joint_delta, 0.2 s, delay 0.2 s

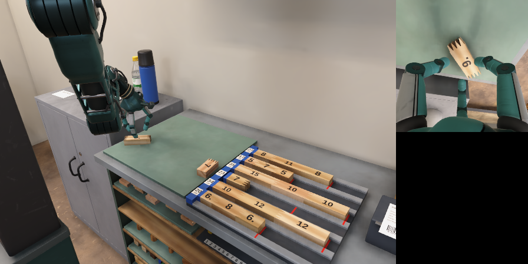R joints -54 24 83 -37 -90 -115, 402 328 65, 0 0 -100, -96 28 0, 56, tips 0 -36 152, 31 18 153, -31 18 152. Torso joints 778. Base. Camera -181 -561 579, 64 61 -46, 67 -74 -5

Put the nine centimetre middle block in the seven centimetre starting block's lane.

R500496487500513513506t500497500i503501499m497502500 B500500500
